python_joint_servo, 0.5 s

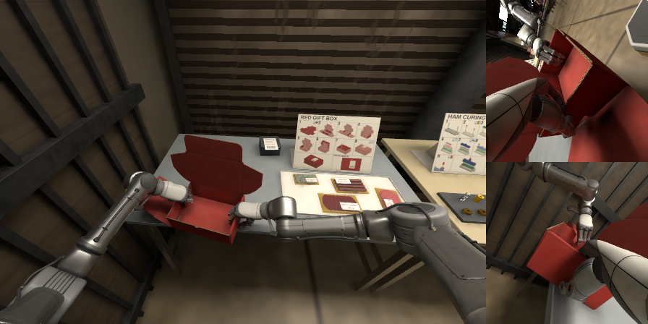R joints 54 35 -94 94 36 -4 21, 543 66 26, 7 35 -93, 19 92 36, 12, tips 17 38 133, 25 68 136, 6 64 134, -11 64 131. L joints 17 36 -12 95 72 -69 -90, 629 305 49, 49 -5 -87, 10 100 0, 0, tips 18 -43 123, 20 -56 123, 7 -49 66, -11 -47 60. Torso joints 822. Base. Head 5 41. Camera 136 9 729, 75 6 -66, 8 -100 0
right.servo_j([0.939, 0.603, -1.643, 1.635, 0.636, -0.071, 0.372])
right.gripper.move(0.012)
right.move_thumb(0.017, 0.038, 0.133)
right.move_index(0.025, 0.068, 0.136)
right.move_middle(0.006, 0.064, 0.134)
right.move_ring(-0.011, 0.064, 0.131)
left.servo_j([0.290, 0.634, -0.211, 1.664, 1.255, -1.208, -1.571])
left.gripper.move(0.000)
left.move_thumb(0.018, -0.043, 0.123)
left.move_index(0.020, -0.056, 0.123)
left.move_middle(0.007, -0.049, 0.066)
left.move_ring(-0.011, -0.047, 0.060)
torso.move(0.822)
base.move(0.000, 0.000, 0.000)
head.move(0.082, 0.721)

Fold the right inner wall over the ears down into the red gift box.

right.servo_j([1.013, 0.590, -1.680, 1.685, 0.661, -0.223, 0.420])
right.gripper.move(0.018)
right.move_thumb(0.016, 0.035, 0.132)
right.move_index(0.025, 0.071, 0.135)
right.move_middle(0.006, 0.068, 0.134)
right.move_ring(-0.011, 0.069, 0.131)
left.servo_j([0.289, 0.635, -0.210, 1.666, 1.259, -1.211, -1.571])
left.gripper.move(0.001)
left.move_thumb(0.020, -0.054, 0.118)
left.move_index(0.022, -0.048, 0.118)
left.move_middle(0.007, -0.048, 0.068)
left.move_ring(-0.011, -0.046, 0.060)
